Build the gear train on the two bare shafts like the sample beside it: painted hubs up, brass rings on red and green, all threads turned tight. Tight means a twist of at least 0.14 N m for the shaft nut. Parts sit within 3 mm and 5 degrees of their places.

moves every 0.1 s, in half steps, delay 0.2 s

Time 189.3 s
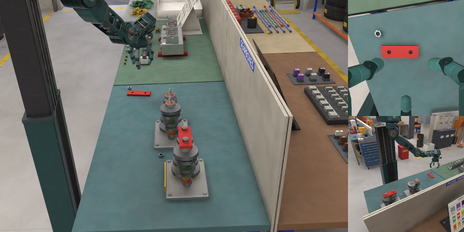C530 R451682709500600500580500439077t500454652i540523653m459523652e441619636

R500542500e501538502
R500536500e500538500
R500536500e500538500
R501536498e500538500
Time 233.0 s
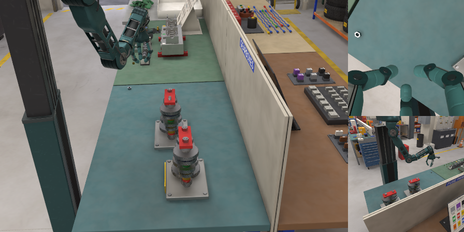C530 R451665690500600499528499404029t500477652i520511653m481511653e434631619

R446500594504466501500
R451498585504468501500
R457498573502472501500
R461496561502478501500
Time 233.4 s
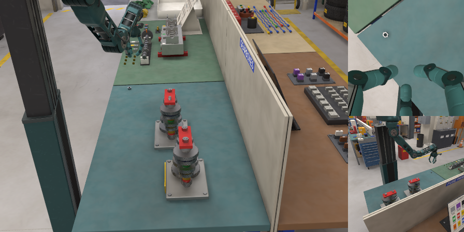C530 R439665711500600499552499415029t500477652i520511653m481511653e432618636

R470496543504484501500
R483498528504488501500
R492500512
hold
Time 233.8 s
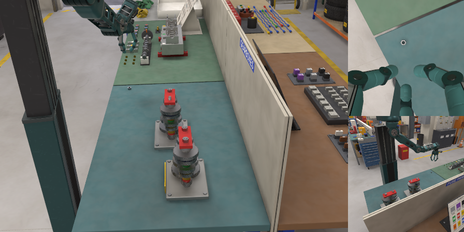C530 R431665723500600500565500424029t500477652i520511653m481511653e431607645

hold
hold
hold
hold
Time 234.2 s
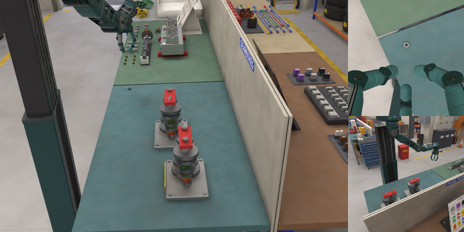C530 R431665724500600500566501425029t500477652i520511653m481511653e431607646

R500506500e500506500
R500516500e500516500
R500528500e500530500
R500538500e500540500
